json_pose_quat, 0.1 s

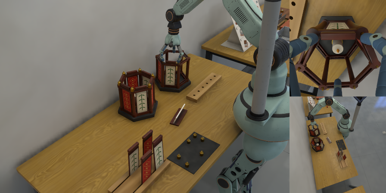R 546 -14 209, -1 11 -99, 100 -1 -2, 113, tips 0 -47 146, 44 28 147, -82 47 140. Base. Camera -390 1222 1069, 55 -59 -59, -75 -66 -4
{"arm": {"position": [0.546, -0.014, 0.209], "rotation": [0.043, -0.712, -0.701, -0.033], "gripper": 0.113, "thumb": [0.000, -0.047, 0.146], "index": [0.044, 0.028, 0.147], "middle": [-0.082, 0.047, 0.140]}, "base": [0.000, 0.000, 0.000]}

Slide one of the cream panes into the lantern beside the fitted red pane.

{"arm": {"position": [0.546, -0.014, 0.208], "gripper": 0.110, "thumb": [0.000, -0.049, 0.146], "middle": [-0.075, 0.044, 0.144]}}
